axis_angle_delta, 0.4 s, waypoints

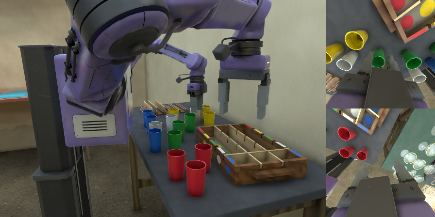R 400 -263 248, 0 0 -100, 74 -67 0, 75. L 417 273 121, 1 -1 -100, -66 -75 0, 42. Base. Camera 183 -761 384, 7 97 -24, 100 -8 -3

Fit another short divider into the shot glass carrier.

right position: 0.0 0.0 0.0; rotation: -0.96 -0.27 -0.02 0.1
left position: -5.5 16.3 -0.1; rotation: 0.03 0.04 -1.00 21.9
base: 0.0 0.0 0.0
